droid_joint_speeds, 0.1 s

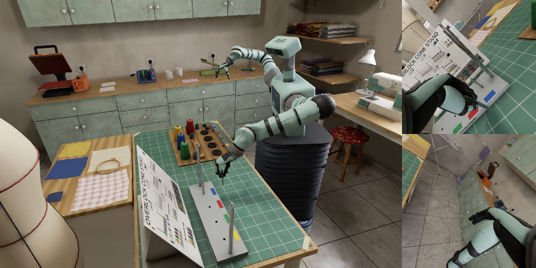R joints 135 116 -103 128 -129 103 -150, 400 -399 1142, 0 0 -100, 91 -42 0, 81, tips 13 -10 103, 18 89 104, 3 90 105. L joints 25 117 -39 106 96 -38 52, 446 535 980, 0 0 -100, -95 -32 0, 0, tips 12 -32 104, 20 -45 105, 5 -42 105. Torso joints 229. Base. Camera 488 1316 1607, 5 -88 -48, -100 -3 -4

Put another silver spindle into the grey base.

[0.00, 0.00, 0.00, 0.00, 0.00, 0.00, 0.00, 0.00, 0.000, 0.000, 0.000, 0.000, 0.000, 0.000, 0.000, 0.000, 0.000, 0.26, -0.76, 0.20, -1.08, 0.42, -0.61, -0.87, 1.00, 0.000, 0.000, 0.000, 0.000, 0.000, 0.000, 0.000, 0.000, 0.000, 0.000, 0.000, 0.000, 0.00]
